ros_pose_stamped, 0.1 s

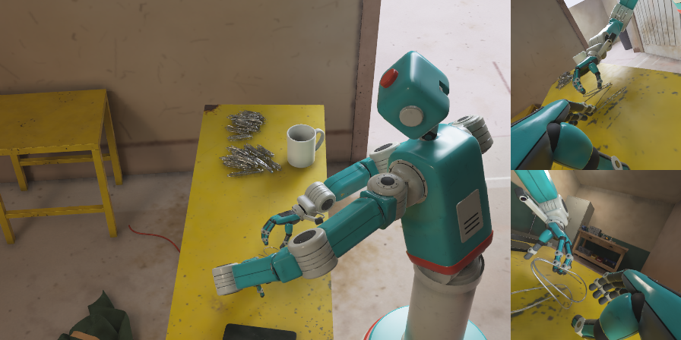R 318 277 549, -21 66 -72, 57 68 46, 30, tips 10 8 81, 14 50 83, 3 47 83, -8 46 80, -18 47 73. L 255 371 546, -19 -39 -90, -69 71 -16, 63, tips 10 7 81, 14 -68 83, 3 -70 82, -8 -71 80, -19 -68 68. Camera -598 1127 1857, 57 -50 -65, -67 -74 -2
right_pose: {position: {x: 0.3178, y: 0.2766, z: 0.5494}, orientation: {x: -0.249, y: -0.894, z: -0.312, w: 0.202}}
right_gripper: {position: 0.0302}
right_thumb: {thumb_x: 0.0102, thumb_y: 0.0082, thumb_z: 0.0813}
right_index: {index_x: 0.0144, index_y: 0.0496, index_z: 0.0828}
right_middle: {middle_x: 0.0028, middle_y: 0.0470, middle_z: 0.0828}
right_ring: {ring_x: -0.0083, ring_y: 0.0462, ring_z: 0.0805}
right_little: {little_x: -0.0179, little_y: 0.0472, little_z: 0.0726}
left_pose: {position: {x: 0.2548, y: 0.3707, z: 0.5458}, orientation: {x: 0.352, y: -0.909, z: 0.151, w: 0.163}}
left_gripper: {position: 0.0634}
left_thumb: {thumb_x: 0.0097, thumb_y: 0.0074, thumb_z: 0.0813}
left_index: {index_x: 0.0135, index_y: -0.0682, index_z: 0.0825}
left_middle: {middle_x: 0.0030, middle_y: -0.0699, middle_z: 0.0824}
left_ring: {ring_x: -0.0082, ring_y: -0.0705, ring_z: 0.0802}
left_little: {little_x: -0.0186, little_y: -0.0683, little_z: 0.0678}

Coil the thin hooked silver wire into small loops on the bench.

right_pose: {position: {x: 0.3178, y: 0.2767, z: 0.5494}, orientation: {x: -0.249, y: -0.895, z: -0.311, w: 0.202}}
right_gripper: {position: 0.0129}
right_thumb: {thumb_x: 0.0102, thumb_y: 0.0132, thumb_z: 0.0823}
right_index: {index_x: 0.0134, index_y: 0.0466, index_z: 0.0829}
right_middle: {middle_x: 0.0019, middle_y: 0.0470, middle_z: 0.0828}
right_ring: {ring_x: -0.0083, ring_y: 0.0472, ring_z: 0.0805}
right_little: {little_x: -0.0180, little_y: 0.0483, little_z: 0.0716}
left_pose: {position: {x: 0.2548, y: 0.3708, z: 0.5458}, orientation: {x: 0.352, y: -0.909, z: 0.151, w: 0.163}}
left_thumb: {thumb_x: 0.0098, thumb_y: 0.0070, thumb_z: 0.0813}
left_index: {index_x: 0.0136, index_y: -0.0692, index_z: 0.0817}
left_middle: {middle_x: 0.0030, middle_y: -0.0697, middle_z: 0.0824}
left_ring: {ring_x: -0.0081, ring_y: -0.0706, ring_z: 0.0801}
left_little: {little_x: -0.0181, little_y: -0.0687, little_z: 0.0671}
